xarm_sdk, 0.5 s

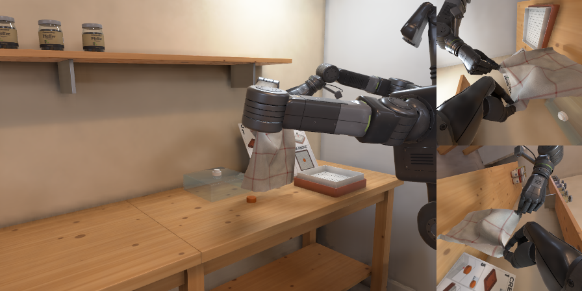R 584 97 1019, 60 8 -80, -13 99 0, 0, tips 15 40 123, 17 54 124, 6 45 63, -10 43 56, -22 42 51. L 562 264 1013, 83 11 -54, -13 99 0, 0, tips 15 -38 124, 16 -52 126, 7 -44 68, -10 -42 60, -22 -41 54. Base. Camera -459 1008 1156, 86 -48 -18, -50 -87 -2
right.set_servo_cartesian([583.7, 97.0, 1019.0, -180.0, 37.2, -172.5])
right.set_gripper_position(0)
right.move_thumb(15.1, 40.4, 123.1)
right.move_index(16.6, 54.2, 124.0)
right.move_middle(6.4, 45.2, 62.7)
right.move_ring(-10.4, 43.2, 55.8)
right.move_little(-21.9, 41.8, 51.2)
left.set_servo_cartesian([561.7, 263.8, 1013.1, -179.7, 57.1, -172.3])
left.set_gripper_position(0)
left.move_thumb(14.7, -38.4, 124.4)
left.move_index(16.5, -52.3, 125.8)
left.move_middle(6.5, -44.1, 67.6)
left.move_ring(-9.9, -41.9, 60.0)
left.move_little(-21.5, -40.5, 54.4)
base.move(0.0, 0.0, 0.0)

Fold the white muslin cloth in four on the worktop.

right.set_servo_cartesian([583.7, 97.0, 1019.1, -180.0, 37.2, -172.5])
right.move_thumb(15.7, 47.2, 120.8)
right.move_index(17.5, 48.1, 121.7)
right.move_middle(6.3, 44.4, 63.4)
right.move_ring(-10.7, 43.5, 55.5)
right.move_little(-21.4, 41.7, 51.2)
left.set_servo_cartesian([562.4, 263.5, 1012.2, -179.9, 56.9, -163.1])
left.move_thumb(15.7, -44.6, 122.5)
left.move_index(17.6, -46.5, 123.6)
left.move_middle(6.5, -44.1, 67.7)
left.move_ring(-10.0, -41.9, 59.3)
left.move_little(-21.2, -40.6, 54.5)
base.move(-0.2, 0.0, 0.0)
